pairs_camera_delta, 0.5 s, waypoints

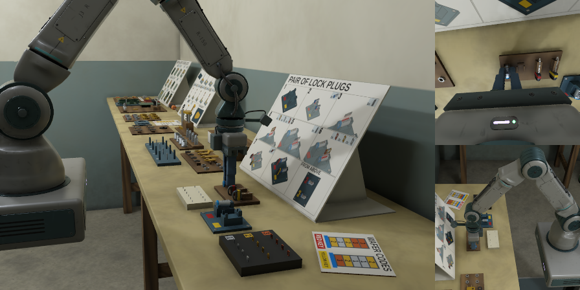R 28 83 1040, -1 98 22, 29 21 -93, 11. Camera 331, 0 -98 -22

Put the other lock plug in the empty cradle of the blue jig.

position x=+0 y=-20 z=-4 grip=-11
